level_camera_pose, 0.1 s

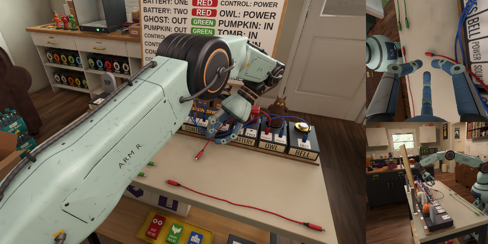R 98 414 528, -59 77 -26, 71 64 30, 22, tips 0 -19 146, 17 9 147, -17 9 147. Base. Camera 491, 0 56 83, 100 0 0
R524604382441577474571564530022t500500500i500500500m500500500 B500500500

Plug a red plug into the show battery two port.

R524608382441576474571564529022i500501500
